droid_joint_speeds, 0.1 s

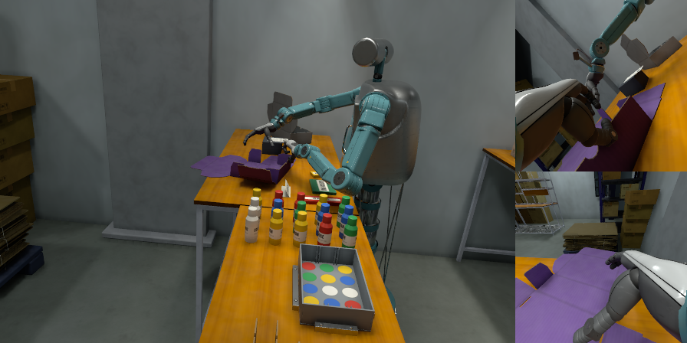R joints 70 37 -82 91 50 -34 84, 571 -59 106, 0 67 -75, 100 -5 -5, 96, tips 15 -27 114, 21 121 115, 4 122 116. L joints 15 31 -48 120 9 -26 20, 415 -1 87, 45 -47 -76, -52 56 -65, 16, tips 21 -25 104, 17 -68 107, 6 -43 74. Torso joints 377. Base. Camera 131 1799 658, 21 -91 -34, -97 -25 6

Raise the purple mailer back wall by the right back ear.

[-0.14, 0.01, 0.15, 0.04, -0.23, -0.30, 0.52, 0.00, 0.000, 0.000, 0.000, 0.000, 0.000, 0.000, 0.000, 0.000, 0.000, 0.00, 0.00, 0.00, 0.00, 0.00, 0.00, 0.00, 0.75, 0.000, 0.000, 0.000, 0.000, 0.000, 0.000, 0.000, 0.000, 0.000, 0.000, 0.000, 0.000, 0.00]
